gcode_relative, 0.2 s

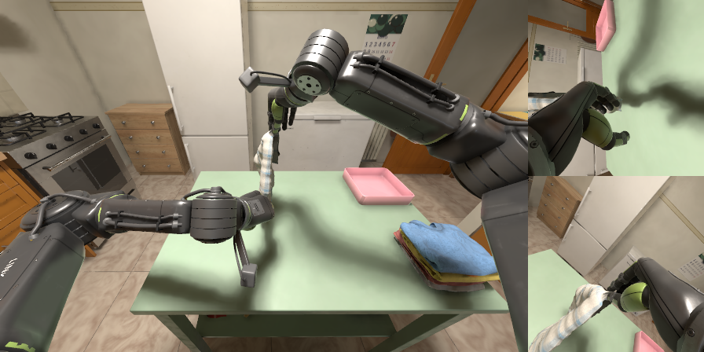R 569 -16 1138, 30 8 -95, 92 25 31, 0, tips 17 41 125, 22 54 127, 4 49 126, -12 47 121, -28 48 110. L 425 44 931, 46 29 -84, -54 84 0, 50, tips 15 -14 124, 21 -79 125, 4 -79 125, -13 -80 121, -28 -81 109. Base. Camera 110 2 1309, 81 2 -58, 2 -100 0

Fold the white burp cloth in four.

T1 G91 G1 X7.3 Y6.9 Z0.7 A0.0 B-0.4 C-0.7 S0.0
T2 G91 G1 X4.4 Y-14.9 Z1.7 A2.1 B-4.0 C-1.2 S49.6
